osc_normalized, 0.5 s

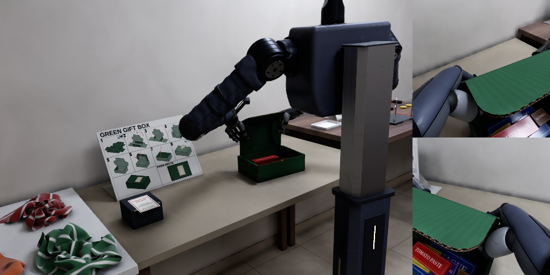R 535 -87 163, -12 56 -82, 98 21 0, 10, tips 16 36 124, 22 62 125, 5 61 124, -12 62 121, -28 60 109. L 523 83 163, -3 -57 -82, -100 6 0, 9, tips 15 -36 122, 22 -60 124, 4 -60 124, -13 -58 122, -27 -60 109. Base. Camera -951 813 658, 90 -33 -28, -36 -93 -7

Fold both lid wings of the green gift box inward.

[-0.022, -0.059, 0.019, -0.002, 0.002, 0.193, 0.05, -0.003, -0.141, 0.001, -0.003, 0.079, 0.001, -0.006, 0.079, 0.010, 0.000, 0.073, 0.001, 0.002, 0.090, 0.001, -0.032, 0.056, 0.016, 0.002, -0.001, -0.198, 0.03, 0.004, 0.154, 0.017, -0.006, -0.105, 0.010, 0.000, -0.086, 0.009, 0.001, -0.094, -0.003, 0.000, -0.098, 0.001, 0.000, 0.000, 0.000]
